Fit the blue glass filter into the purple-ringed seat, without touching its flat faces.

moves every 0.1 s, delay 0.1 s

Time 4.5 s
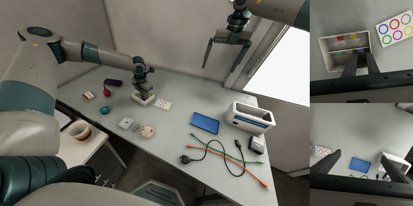C545 R581567382500600500595500469128e609513303 L482626385507599508576500435021e402529353

L500499499500500500497
L500498499
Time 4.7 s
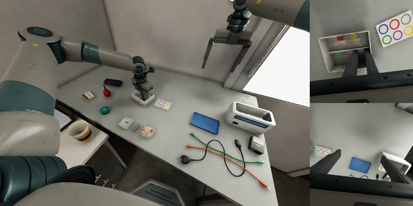C545 R581567382500600500595500468128e609513303 L482626385507599508576500435021e402529353

L500494499
L500489498
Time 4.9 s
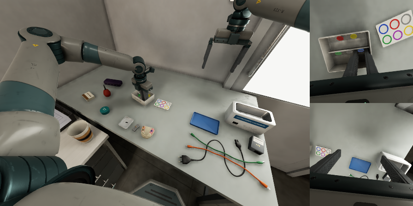C545 R581567382500600500595500468128e609513303 L482626385507599508576500434019e402529353

L499479497
L499470496
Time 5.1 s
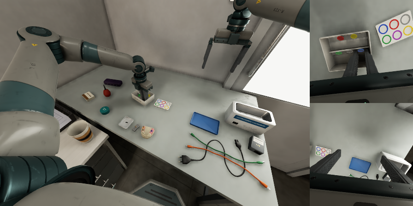C545 R581567382500600500595500468128e609513303 L482624385507599508576500434020e401528352

L499461495498500502500e504481496
L503457492494500505500e514477499
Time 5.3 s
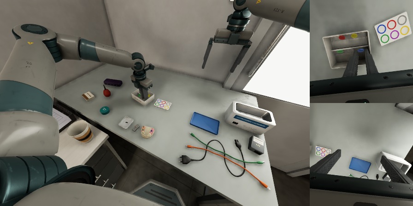C545 R581567382500600500595500469128e609513303 L482620384507599508576500434020e401527352

L520463488491500508500e538478508
L538475484488500510500e561484516
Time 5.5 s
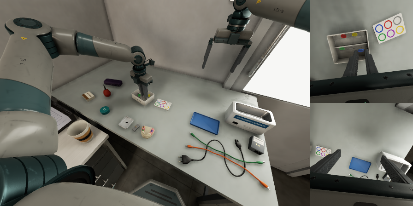C545 R581566382500600500595500469128e609513303 L482613383505600505576500435020e402522351

L551488481487501512500e578492520
L555497480486501512500e584500518
